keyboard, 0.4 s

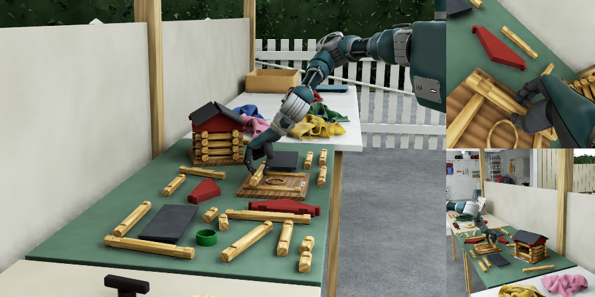R 110 472 1683, 1 100 -1, -98 1 20, 17, tips 16 32 124, 24 63 126, 7 63 125, -10 43 56, -22 42 51. Base. Camera 524, 0 23 97, 100 1 0

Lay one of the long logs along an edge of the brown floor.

> a2 f1 w2 i1 j1 x15
